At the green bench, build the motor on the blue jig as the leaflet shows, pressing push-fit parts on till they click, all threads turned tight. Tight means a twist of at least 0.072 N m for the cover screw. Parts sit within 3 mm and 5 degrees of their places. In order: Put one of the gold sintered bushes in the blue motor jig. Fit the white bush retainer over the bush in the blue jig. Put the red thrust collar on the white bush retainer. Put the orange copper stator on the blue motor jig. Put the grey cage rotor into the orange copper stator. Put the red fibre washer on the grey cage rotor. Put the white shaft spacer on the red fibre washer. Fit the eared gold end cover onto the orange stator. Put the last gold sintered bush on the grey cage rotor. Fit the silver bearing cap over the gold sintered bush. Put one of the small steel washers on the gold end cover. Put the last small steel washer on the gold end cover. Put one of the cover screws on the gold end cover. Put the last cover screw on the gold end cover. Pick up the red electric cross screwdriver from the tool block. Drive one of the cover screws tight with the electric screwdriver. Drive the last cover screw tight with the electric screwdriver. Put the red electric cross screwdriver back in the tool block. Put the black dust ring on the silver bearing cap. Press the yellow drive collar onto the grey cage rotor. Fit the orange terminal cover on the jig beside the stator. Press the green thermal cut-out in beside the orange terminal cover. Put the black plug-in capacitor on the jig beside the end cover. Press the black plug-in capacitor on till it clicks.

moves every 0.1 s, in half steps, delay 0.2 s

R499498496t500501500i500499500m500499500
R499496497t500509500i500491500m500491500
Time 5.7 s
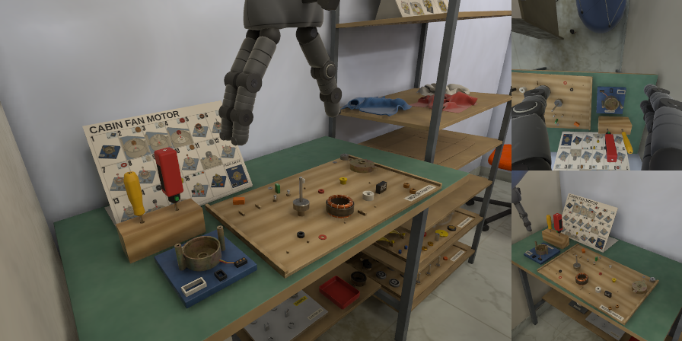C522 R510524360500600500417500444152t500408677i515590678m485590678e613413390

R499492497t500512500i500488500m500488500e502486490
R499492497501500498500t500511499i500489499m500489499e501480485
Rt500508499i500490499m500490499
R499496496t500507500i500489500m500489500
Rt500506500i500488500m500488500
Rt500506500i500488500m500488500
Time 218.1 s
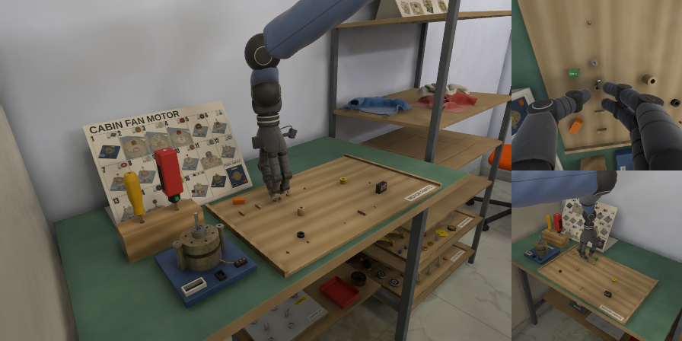C522 R508595451503600496552495415017t500479676i515519678m485519678e595448432

R514488503500432500500
R514490503500432500500e500494500
R511486504500432500500e506498502
R513490500498432499500e502500501
R513490500500432500500e508504501
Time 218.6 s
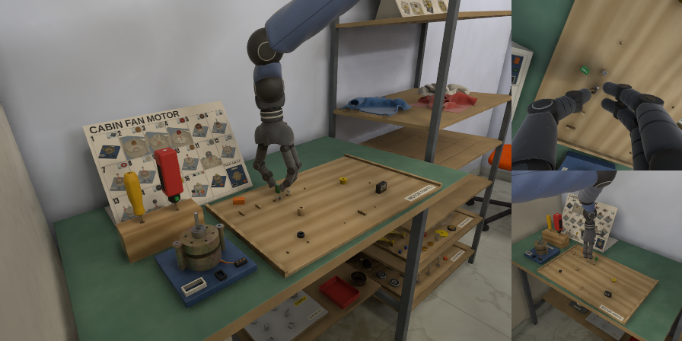C522 R511592452505600498593495463017t500479676i515519678m485519678e596444433

R510488502500432500500e509502503
R515490501500430500500e510500502
R511488504500430500500e516502504
R516494502500432500500e518506502
R515488505499436502500e512492502
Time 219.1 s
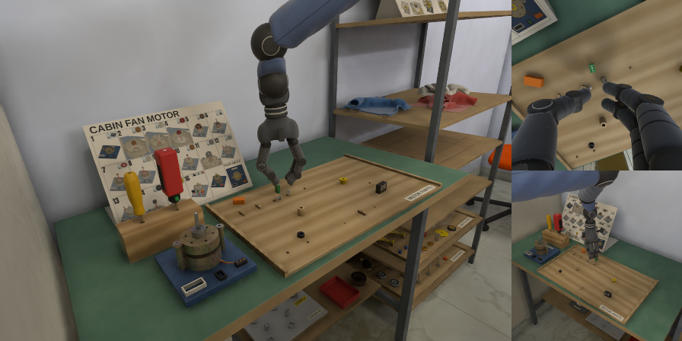C522 R515590454505600502596494526017t500479676i515519678m485519678e600443433

R516494502498440499500e522506504
R512492502500448500500e518510504
R515504499500458500500
R508502503500470500500
R505512498500480500500
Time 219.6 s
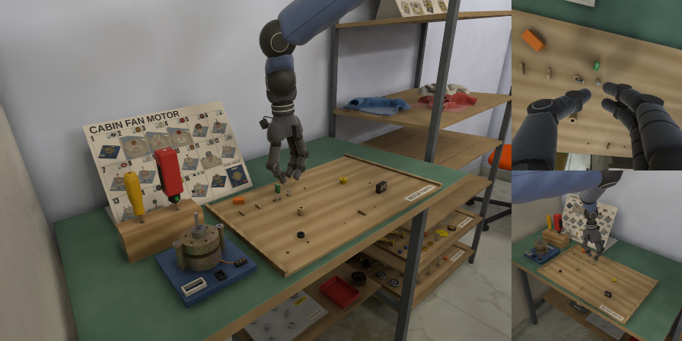C522 R519589455504600503569495573017t500479676i515519678m485519678e605442434

R499504497500490500500
R499498497500496500500
hold
hold
R501508496
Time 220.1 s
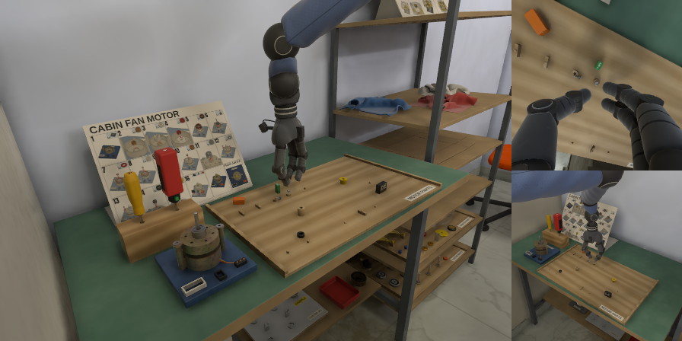C522 R520591456504600504558495581017t500479676i515519678m485519678e604442434

R501518496502502501500
R501528496
R501528498
R501528498
R501524498
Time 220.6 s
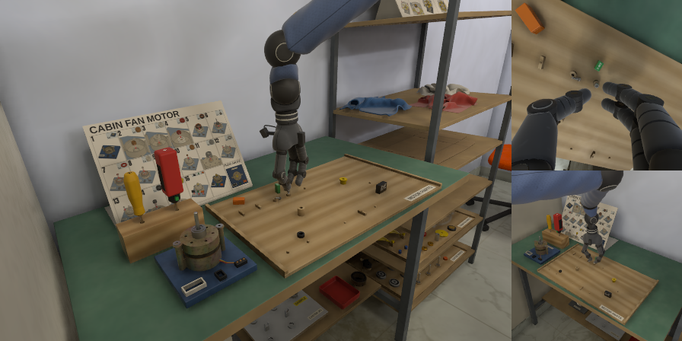C522 R520596455503600504559495581017t500479676i515519678m485519678e604446434

R499516497
R499510496
hold
hold
hold
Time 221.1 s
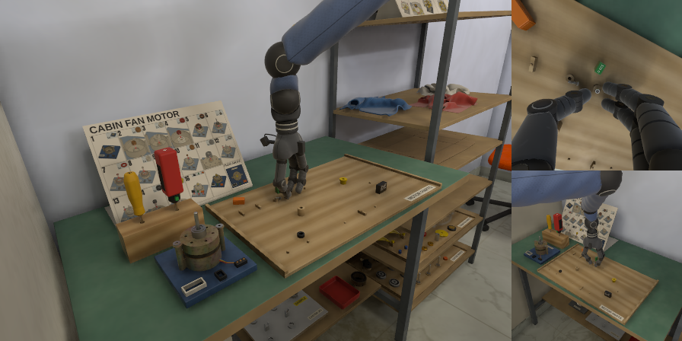C522 R520601455503600504559495581017t500479676i515519678m485519678e603449434

R499498497t500501500i500499500
Rt500502500i500498500m500499500
R499498497499498502500t500504500i500496500m500496500
Rt500504500i500496500
R501496498500500500500t500504500i500496500m500496500
Rt500504500i500495500m500496500
Rt500504500m500496500
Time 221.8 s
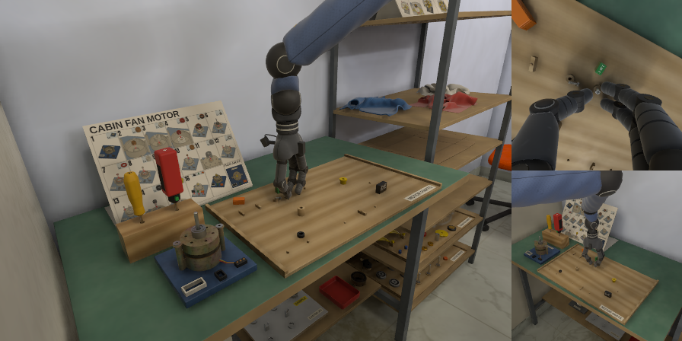C522 R520601455502600504558495581010t500483676i515515678m485516678e603449434

Rt500504500i500495500m500496500
Rt500504500i500501500m500496500
Rt500499500m500496500
Ri500500499m500496500
Rt500502499i500496499m500500499
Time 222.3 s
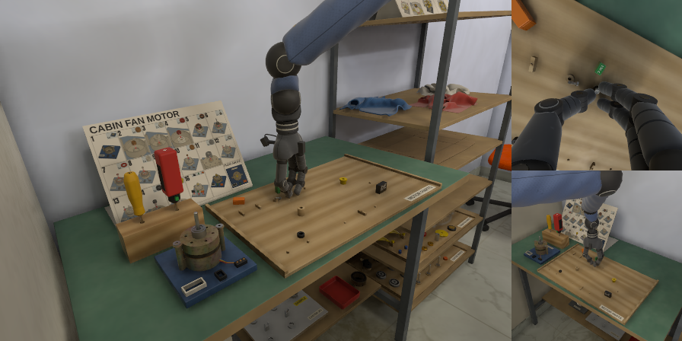C522 R520601456503600504559495581001t500488677i515513679m485510678e603449434

Rt500504499
Ri500496499m500501500
hold
hold
R499484496
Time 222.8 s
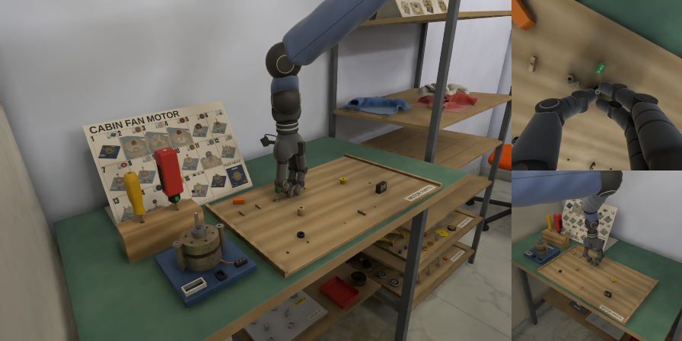C522 R520601456503600504559495581000t500489676i515512678m485509677e603449434

R498468495500502500500
R488454485500512500500
R476448472500522500500
R460450453501532498500
R447456436501544498500
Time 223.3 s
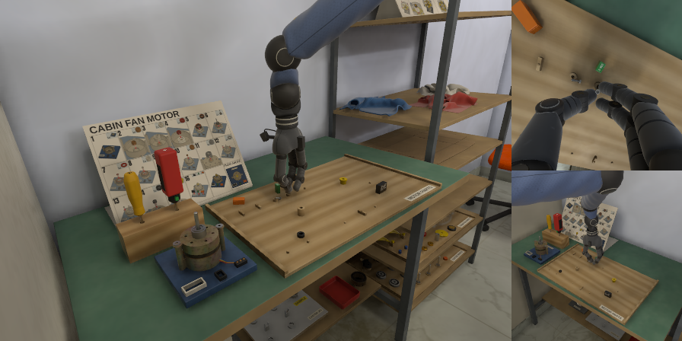C522 R518595454503600504563495577000t500489676i515512678m485509677e604445434

R436460423501556498500
R433462420498564499500
R431464420498568499500
R436466423500568500500
R439468427501568498500
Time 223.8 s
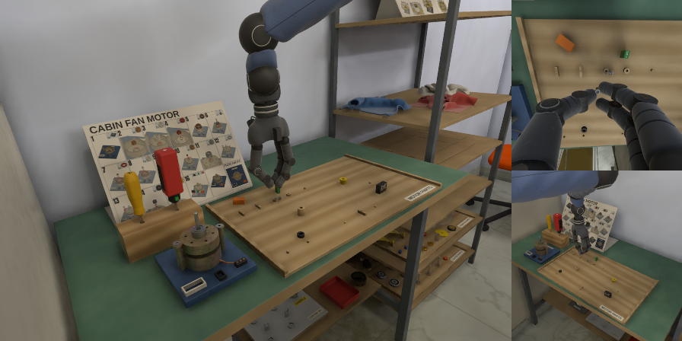C522 R503584436504600502592495539000t500489676i515512678m485509677e594447432

R441468427501570498500e443504488
R441468429500570500500
R440468431500570500500e442484483
R444470431498570499500
R441468429500570500500
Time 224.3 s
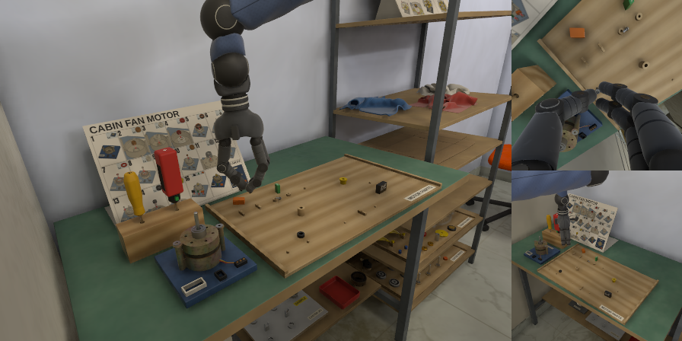C522 R488576419504600500598496482000t500489676i515512678m485509677e583448430

R443472428498568499500
R439470427500568500500
R435472421500570500500
R433478416501568498500e413428459
R430488417501562498500e405416452
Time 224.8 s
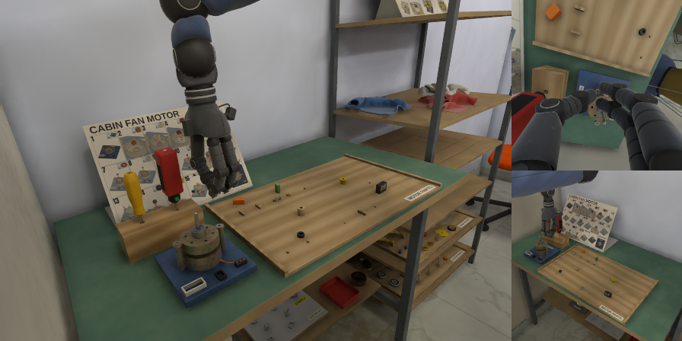C522 R471568398503600496563495422000t500489676i515512678m485509677e567450424

R433494422500556500500e425468460
R451522437497542501500
R469536463499530502500
R486542480500518500500
R495534492500510500500
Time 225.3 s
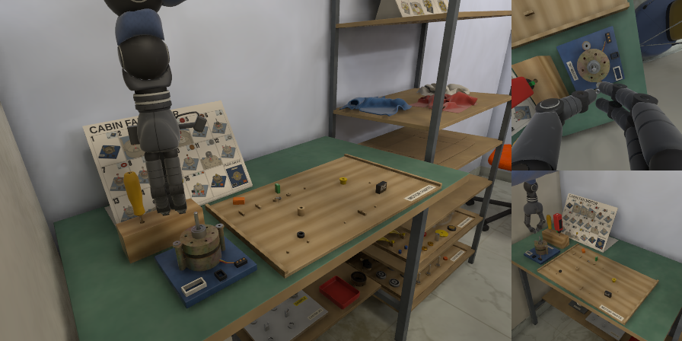C522 R454569379501600495518495402000t500489676i515512678m485509677e549445415

R499518496
hold
hold
Rt500501500i500495498
R499500497
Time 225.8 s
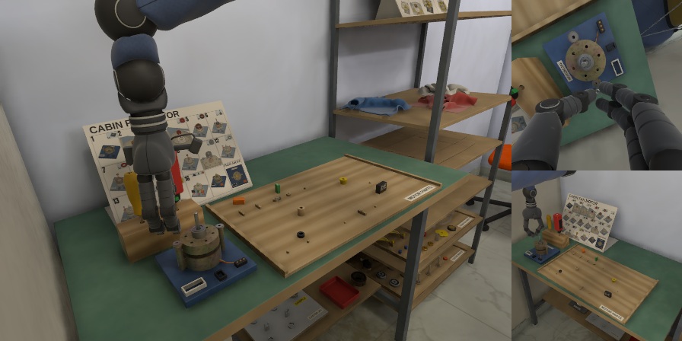C522 R453576378501600495511495401000t500489676i515512678m485509677e548449414

R499508497
R499516497502502501500
R499522497
R499522497
R501516498
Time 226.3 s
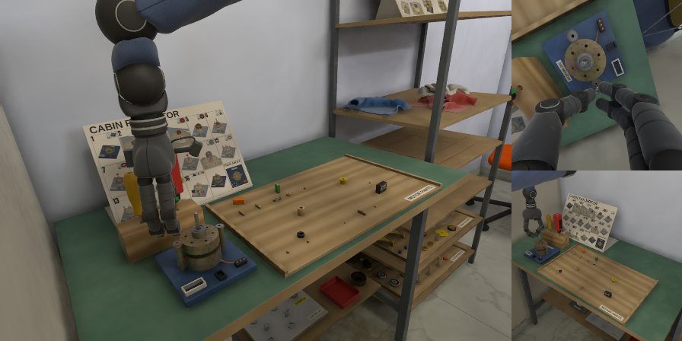C522 R453578378501600495511495401000t500488677i515511678m485509677e547451414

R501510498
hold
R499500497
hold
hold
